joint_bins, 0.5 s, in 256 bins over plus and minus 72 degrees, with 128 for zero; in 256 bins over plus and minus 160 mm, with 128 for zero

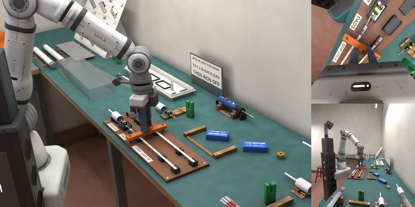R joints 95 10 120 0 51 18, 24 -413 53, 1 0 -100, 92 -40 0, 26. Torso joints 305. Base. Camera -1293 -430 761, 90 -1 -43, -5 -100 -8

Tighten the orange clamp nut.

128 128 128 128 129 233 1 128 128 128 128
